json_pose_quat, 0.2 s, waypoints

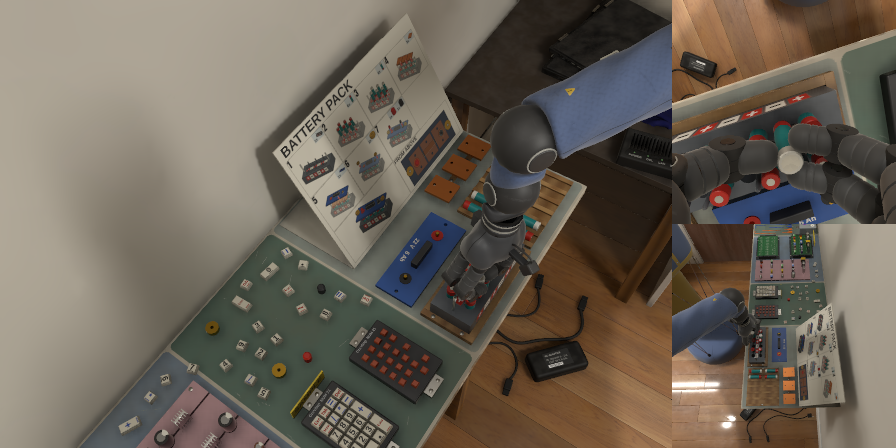R 639 -41 87, -1 9 -100, -15 99 9, 5, tips 0 -15 158, 15 12 159, -15 13 160. Base. Camera 227 318 1092, 53 -15 -83, -40 -91 -9
{"arm": {"position": [0.639, -0.041, 0.087], "rotation": [0.002, 0.073, -0.996, -0.044], "gripper": 0.005, "thumb": [0.000, -0.015, 0.158], "index": [0.015, 0.012, 0.159], "middle": [-0.015, 0.013, 0.160]}, "base": [0.000, 0.000, 0.000]}

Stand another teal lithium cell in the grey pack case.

{"arm": {"position": [0.639, -0.041, 0.076], "gripper": 0.000, "thumb": [0.000, -0.010, 0.155], "index": [0.015, 0.009, 0.158], "middle": [-0.015, 0.009, 0.158]}}
